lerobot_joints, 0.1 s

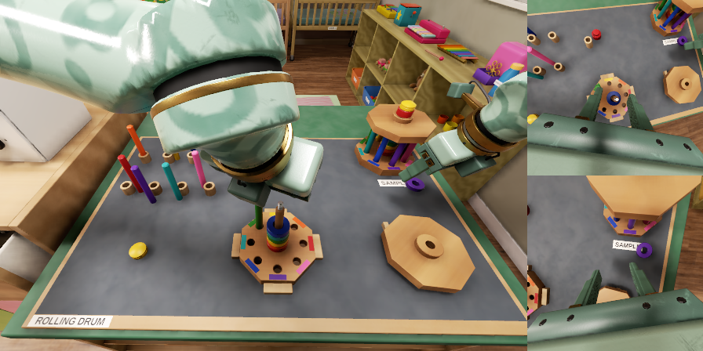R joints 123 70 -108 118 -118 82 7, 517 -309 113, 33 11 -94, 32 -95 0, 51. L joints 126 17 -89 126 -127 97 58, 411 -19 198, 44 -20 -88, -42 -91 0, 44. Torso joints 226. Base. Head 0 46. Camera 196 -1 439, 69 0 -72, 0 -100 0
{"right_j1.pos": 122.7, "right_j2.pos": 69.5, "right_j3.pos": -108.1, "right_j4.pos": 118.2, "right_j5.pos": -117.8, "right_j6.pos": 82.1, "right_j7.pos": 7.5, "right_grip.pos": 46, "left_j1.pos": 126.0, "left_j2.pos": 17.0, "left_j3.pos": -88.9, "left_j4.pos": 126.4, "left_j5.pos": -126.6, "left_j6.pos": 97.4, "left_j7.pos": 58.0, "left_grip.pos": 40, "t1.pos": 225.5, "forward.pos": 0.0, "left.pos": 0.0, "turn_left.pos": 0.0, "pan.pos": 0.0, "tilt.pos": 46.4}

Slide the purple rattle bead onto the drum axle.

{"right_j1.pos": 117.1, "right_j2.pos": 72.5, "right_j3.pos": -108.1, "right_j4.pos": 112.8, "right_j5.pos": -116.6, "right_j6.pos": 70.9, "right_j7.pos": 1.7, "right_grip.pos": 46, "left_j1.pos": 125.0, "left_j2.pos": 23.2, "left_j3.pos": -89.7, "left_j4.pos": 121.2, "left_j5.pos": -119.6, "left_j6.pos": 96.0, "left_j7.pos": 44.2, "left_grip.pos": 40, "t1.pos": 225.4, "forward.pos": -0.1, "left.pos": 0.0, "turn_left.pos": 0.0, "pan.pos": 0.0, "tilt.pos": 46.5}
